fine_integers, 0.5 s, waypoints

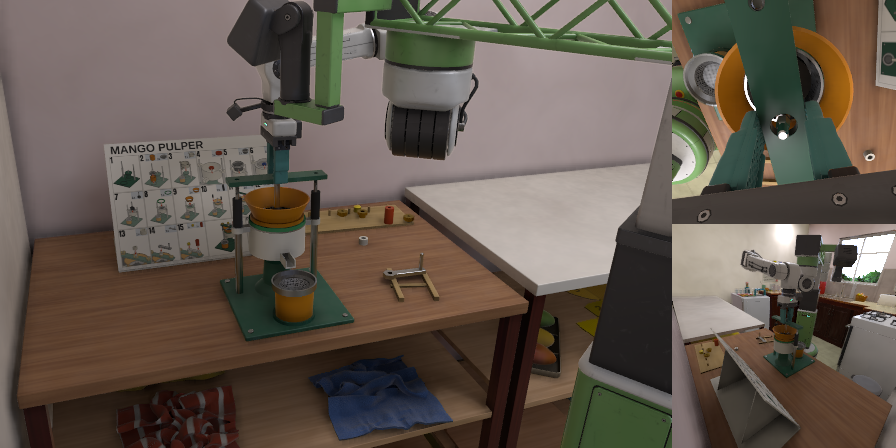R 665 -12 275, 0 1 -100, 85 -52 0, 36. Base. Camera -175 910 703, 55 -74 -40, -79 -61 4
66518,-1162,27453,-27323,-15374,-146,3574,0,0,0

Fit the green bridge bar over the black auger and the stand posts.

66440,-1122,24673,-27325,-15383,-152,39,-2,-3,4
